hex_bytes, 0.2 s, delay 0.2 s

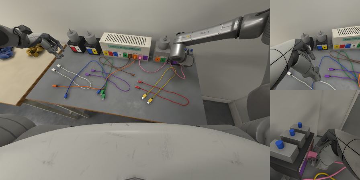R 366 521 510, 9 87 48, 98 0 -19, 11, tips 15 31 133, 17 69 134, 7 48 70, -11 46 62. L -396 344 410, 33 94 9, 26 0 -96, 13, tips 16 -30 122, 18 -72 123, 7 -47 80, -11 -43 71. Base. Head 0 62. Camera 1391, 0 88 47, 100 0 0

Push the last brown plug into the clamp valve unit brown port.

7E67FF7B1800800800DF88008008007F380F8097FA7FB8138007F7822800800800800800800DDD800800800800800800800800800800800800800800800800800
